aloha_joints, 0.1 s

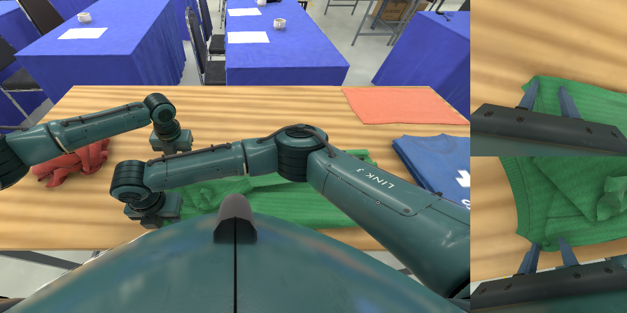R joints 68 -18 -99 80 69 -86 100, 277 177 816, 0 -2 -100, 2 -100 2, 38. L joints 66 39 -83 91 72 -82 52, 479 182 816, 0 -1 -100, 0 -100 1, 40. Torso joints 395. Base. Head 0 52. Camera 103 0 1316, 62 0 -79, 0 -100 0
[1.153, 0.676, -1.442, 1.587, 1.252, -1.435, 0.906, 0.36, 1.179, -0.317, -1.727, 1.400, 1.210, -1.508, 1.746, 0.35, 0.395, 0.000, 0.000, 0.000, 0.001, 0.907]

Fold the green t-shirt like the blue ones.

[1.152, 0.666, -1.448, 1.581, 1.244, -1.438, 0.913, 0.27, 1.176, -0.311, -1.731, 1.404, 1.207, -1.505, 1.747, 0.26, 0.394, 0.000, 0.000, 0.000, 0.002, 0.907]
